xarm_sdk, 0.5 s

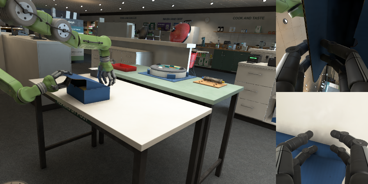R 680 -67 79, 19 7 -98, 21 -98 -3, 36, tips 18 -26 147, 18 26 147, -18 26 147, -18 -18 145. L 467 11 137, 95 0 31, 31 0 -95, 0, tips 19 3 142, 18 -10 146, -18 -10 147, -18 3 142. Base. Camera -56 -1027 389, 70 65 -28, 69 -72 7
right.set_servo_cartesian([680.2, -66.9, 79.5, -178.3, -11.4, 11.6])
right.set_gripper_position(240)
right.move_thumb(18.3, -25.7, 147.0)
right.move_index(18.4, 25.9, 146.8)
right.move_middle(-18.4, 26.2, 146.5)
right.move_ring(-18.4, -18.1, 145.2)
left.set_servo_cartesian([467.0, 10.7, 136.6, -71.9, -0.2, -90.1])
left.set_gripper_position(0)
left.move_thumb(18.5, 3.0, 141.8)
left.move_index(18.4, -10.3, 146.4)
left.move_middle(-18.4, -10.2, 147.4)
left.move_ring(-18.4, 3.1, 142.5)
base.move(0.0, 0.0, 0.0)

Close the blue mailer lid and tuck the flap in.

right.set_servo_cartesian([671.1, -65.1, 71.6, -178.1, -10.4, 12.1])
right.move_thumb(18.3, -25.6, 146.9)
right.move_index(18.4, 25.9, 146.7)
right.move_middle(-18.4, 26.2, 146.8)
right.move_ring(-18.4, -43.3, 147.7)
left.set_servo_cartesian([494.7, 9.6, 141.3, -72.2, -0.2, -90.2])
left.move_thumb(18.5, 3.6, 141.9)
left.move_index(18.4, -11.0, 146.3)
left.move_middle(-18.4, -11.1, 147.4)
left.move_ring(-18.4, 4.1, 142.7)
base.move(0.1, 0.0, 0.0)
